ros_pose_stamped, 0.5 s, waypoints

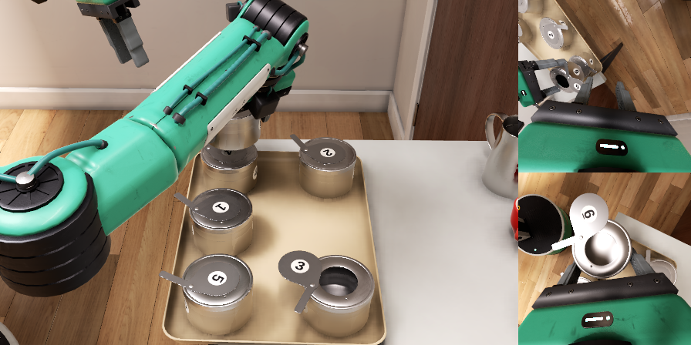R 596 -461 126, 8 41 -91, 98 -17 1, 86. L 530 -297 200, 14 -30 -94, 8 95 -29, 44. Camera 74 -1050 663, 54 56 -63, 72 -69 0
right_pose: {position: {x: 0.5955, y: -0.4606, z: 0.1257}, orientation: {x: -0.747, y: -0.628, z: -0.169, w: 0.135}}
right_gripper: {position: 0.0858}
left_pose: {position: {x: 0.5298, y: -0.2972, z: 0.2002}, orientation: {x: 0.031, y: 0.985, z: -0.152, w: 0.077}}
left_gripper: {position: 0.0440}

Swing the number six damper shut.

right_pose: {position: {x: 0.5924, y: -0.3659, z: 0.1257}, orientation: {x: -0.774, y: -0.593, z: -0.176, w: 0.131}}
right_gripper: {position: 0.0759}
left_pose: {position: {x: 0.5303, y: -0.2971, z: 0.1996}, orientation: {x: 0.031, y: 0.985, z: -0.152, w: 0.078}}
